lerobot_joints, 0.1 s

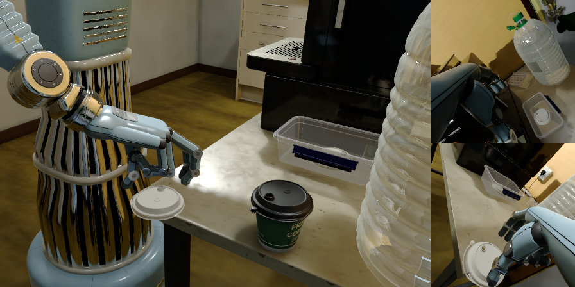R joints 87 84 -128 99 38 20 42, 492 -287 56, 0 0 -100, 68 74 0, 82, tips 17 40 127, 25 138 128, 7 138 127, -9 62 71, -21 61 61. L joints 102 56 -46 124 71 -108 82, 486 48 450, 0 0 -100, -100 0 0, 108, tips 16 -23 126, 25 -155 127, 6 -155 127, -11 -156 122, -28 -156 103. Torso joints 338. Camera 880 -752 410, -46 78 -43, 85 52 4
{"right_j1.pos": 87.3, "right_j2.pos": 84.0, "right_j3.pos": -128.0, "right_j4.pos": 98.9, "right_j5.pos": 38.2, "right_j6.pos": 19.6, "right_j7.pos": 42.2, "right_grip.pos": 76, "right_thumb_x.pos": 16.6, "right_thumb_y.pos": 39.8, "right_thumb_z.pos": 127.3, "right_index_x.pos": 25.2, "right_index_y.pos": 137.7, "right_index_z.pos": 127.8, "right_middle_x.pos": 6.9, "right_middle_y.pos": 138.0, "right_middle_z.pos": 127.4, "right_ring_x.pos": -9.1, "right_ring_y.pos": 62.4, "right_ring_z.pos": 71.0, "right_little_x.pos": -20.8, "right_little_y.pos": 61.1, "right_little_z.pos": 61.0, "left_j1.pos": 102.3, "left_j2.pos": 56.0, "left_j3.pos": -45.7, "left_j4.pos": 123.8, "left_j5.pos": 71.0, "left_j6.pos": -108.3, "left_j7.pos": 81.8, "left_grip.pos": 100, "left_thumb_x.pos": 16.1, "left_thumb_y.pos": -22.9, "left_thumb_z.pos": 126.4, "left_index_x.pos": 24.9, "left_index_y.pos": -155.2, "left_index_z.pos": 127.3, "left_middle_x.pos": 6.5, "left_middle_y.pos": -155.2, "left_middle_z.pos": 127.3, "left_ring_x.pos": -11.4, "left_ring_y.pos": -155.9, "left_ring_z.pos": 122.4, "left_little_x.pos": -28.0, "left_little_y.pos": -155.7, "left_little_z.pos": 103.1, "t1.pos": 338.4}

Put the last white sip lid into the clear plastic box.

{"right_j1.pos": 98.5, "right_j2.pos": 85.9, "right_j3.pos": -134.6, "right_j4.pos": 106.1, "right_j5.pos": 41.4, "right_j6.pos": 3.5, "right_j7.pos": 52.7, "right_grip.pos": 55, "right_thumb_x.pos": 16.6, "right_thumb_y.pos": 51.4, "right_thumb_z.pos": 128.2, "right_index_x.pos": 25.3, "right_index_y.pos": 127.5, "right_index_z.pos": 127.8, "right_middle_x.pos": 6.9, "right_middle_y.pos": 126.9, "right_middle_z.pos": 127.4, "right_ring_x.pos": -9.4, "right_ring_y.pos": 63.5, "right_ring_z.pos": 71.5, "right_little_x.pos": -19.5, "right_little_y.pos": 60.4, "right_little_z.pos": 63.1, "left_j1.pos": 102.3, "left_j2.pos": 56.1, "left_j3.pos": -45.7, "left_j4.pos": 123.9, "left_j5.pos": 71.0, "left_j6.pos": -108.3, "left_j7.pos": 81.8, "left_grip.pos": 100, "left_thumb_x.pos": 16.1, "left_thumb_y.pos": -22.9, "left_thumb_z.pos": 126.4, "left_index_x.pos": 24.9, "left_index_y.pos": -155.2, "left_index_z.pos": 127.3, "left_middle_x.pos": 6.5, "left_middle_y.pos": -155.2, "left_middle_z.pos": 127.3, "left_ring_x.pos": -11.4, "left_ring_y.pos": -155.9, "left_ring_z.pos": 122.4, "left_little_x.pos": -28.0, "left_little_y.pos": -155.7, "left_little_z.pos": 103.1, "t1.pos": 338.5}
